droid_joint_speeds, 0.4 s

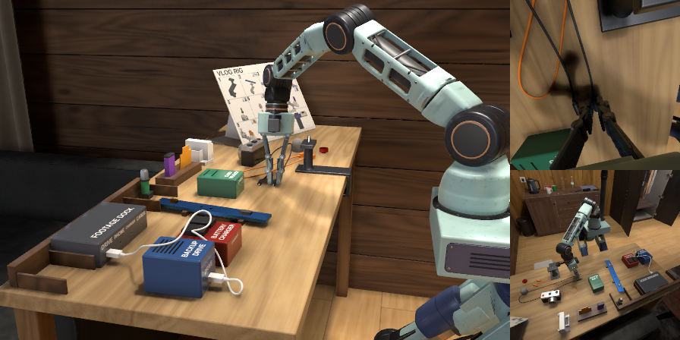R joints 28 54 -22 68 27 71 -147, 507 -343 24, -2 20 -98, -100 -7 0, 11. Torso joints 240. Base. Camera 201 1081 506, 24 -92 -30, -97 -25 -1

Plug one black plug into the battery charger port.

[-0.28, -0.57, -0.17, 0.58, 0.05, -0.07, 0.62, 1.00, 0.000, 0.000, 0.000, 0.000]
